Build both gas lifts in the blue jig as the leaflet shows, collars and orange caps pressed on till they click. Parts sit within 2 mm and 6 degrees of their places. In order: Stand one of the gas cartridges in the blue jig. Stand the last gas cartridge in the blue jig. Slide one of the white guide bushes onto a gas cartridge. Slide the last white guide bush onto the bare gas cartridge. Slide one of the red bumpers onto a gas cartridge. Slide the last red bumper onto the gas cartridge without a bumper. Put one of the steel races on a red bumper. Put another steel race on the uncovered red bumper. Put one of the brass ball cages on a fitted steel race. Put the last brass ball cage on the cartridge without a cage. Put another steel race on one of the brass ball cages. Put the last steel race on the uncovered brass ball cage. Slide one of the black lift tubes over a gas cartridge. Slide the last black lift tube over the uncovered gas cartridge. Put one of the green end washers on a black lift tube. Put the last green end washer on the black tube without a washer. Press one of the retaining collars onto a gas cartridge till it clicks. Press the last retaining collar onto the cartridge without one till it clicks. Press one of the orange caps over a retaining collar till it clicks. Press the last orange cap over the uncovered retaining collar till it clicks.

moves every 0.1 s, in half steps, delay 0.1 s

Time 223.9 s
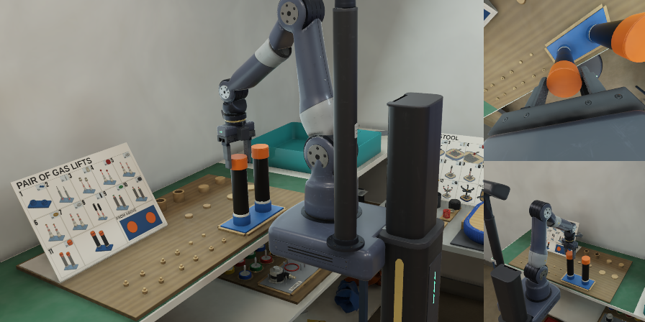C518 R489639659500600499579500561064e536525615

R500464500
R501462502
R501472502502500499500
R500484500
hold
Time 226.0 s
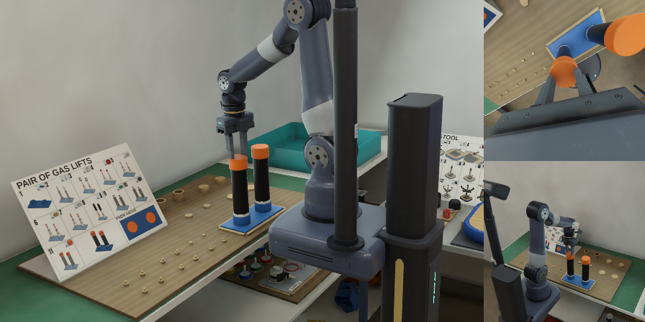C518 R489632659501600500579499561048e539524612

hold
R500498500
hold
R500502500
R500514500
R501524502
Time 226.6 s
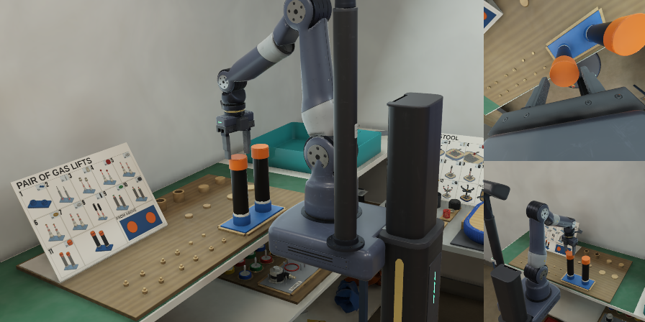C518 R489632659501600500579499561063e539524612

R501526502
R503522500
R502514499
hold
hold
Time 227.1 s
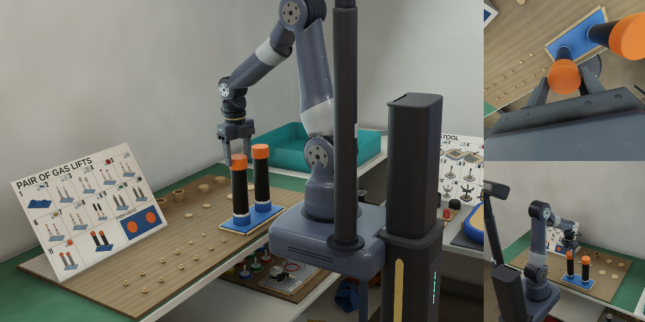C518 R489638659501600500579499561063e536525615

R502498499501500502486
hold
hold
R501500502
hold
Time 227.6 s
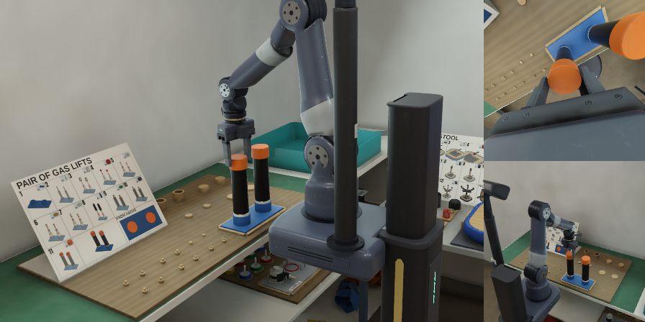C518 R489638658500600501579500561060e537524614

hold
hold
R500498500498500501492
R500496500
R501496502500500500500
hold
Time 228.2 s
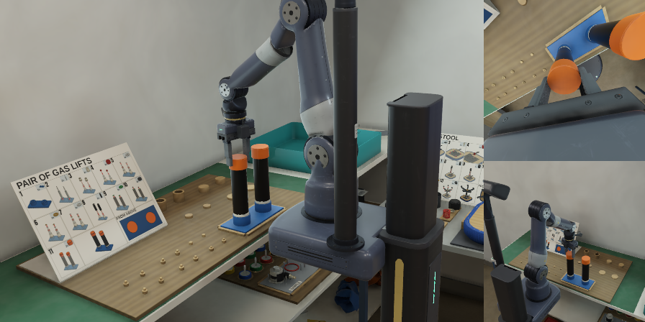C518 R489638659500600500579500561055e537524614

R500496500
hold
hold
R503496500500500500516
hold
hold
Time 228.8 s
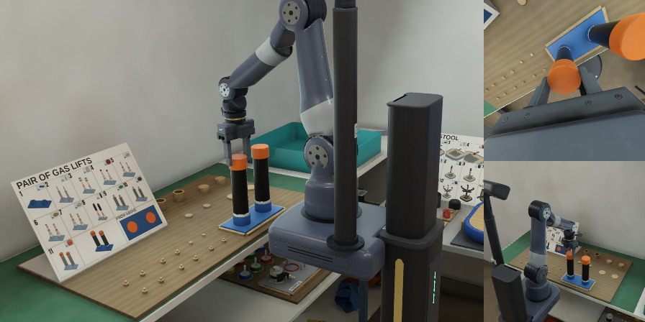C518 R489637659500600500579500561067e537524614

R500500500
R500494500
R502472499
R506446495500500500514
R521430482
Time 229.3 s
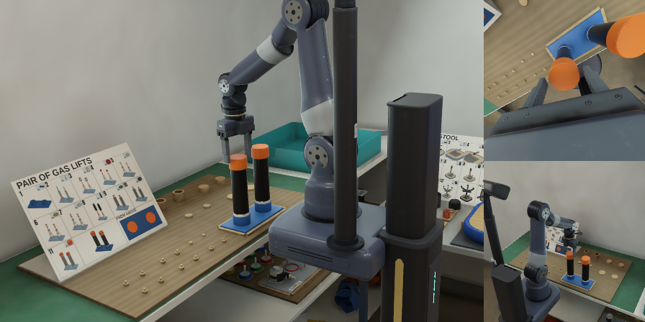C518 R490631658500600500579500561076e540524611

R536428468
R550436456
R553448454
R542462463
R527476476
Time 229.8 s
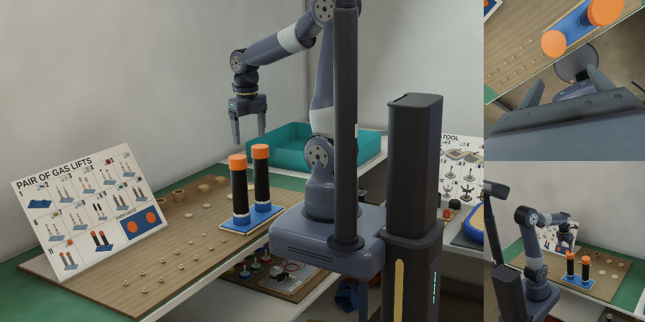C518 R501616648500600500579500562085e557523595

R512488489
hold
hold
hold
hold
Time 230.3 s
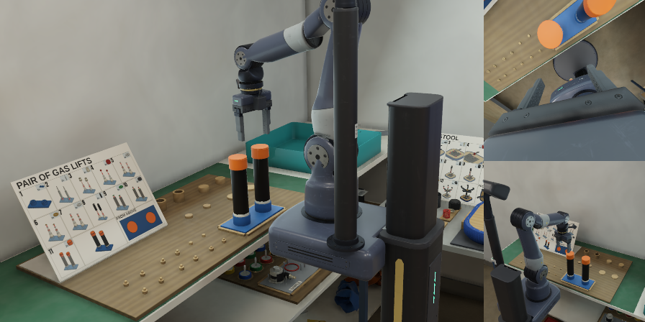C518 R502614647500600500579500562085e559523593

hold
hold
hold
hold
hold
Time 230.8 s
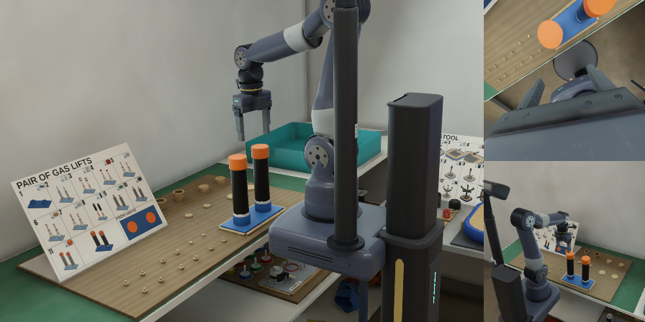C518 R502614647500600500579500562085e559523593

hold
hold
hold
hold
hold
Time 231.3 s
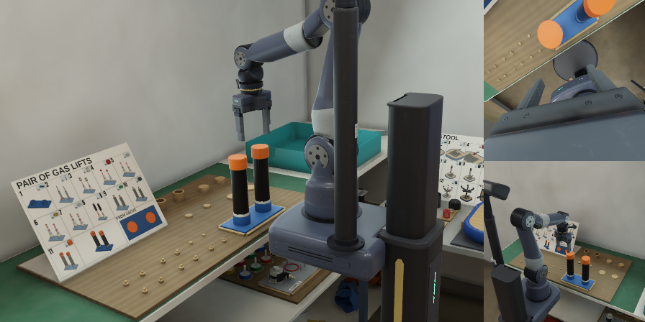C518 R502614647500600500579500562085e559523593

done
